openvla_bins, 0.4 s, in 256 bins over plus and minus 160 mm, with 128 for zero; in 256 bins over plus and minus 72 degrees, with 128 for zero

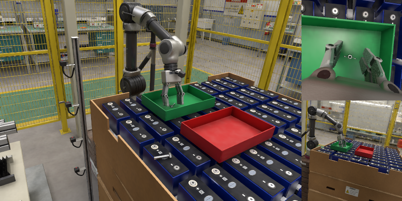R 105 6 1031, 8 99 11, -94 11 -31, 60. Camera 678, 4 -91 -42

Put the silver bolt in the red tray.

127 113 120 128 127 128 138
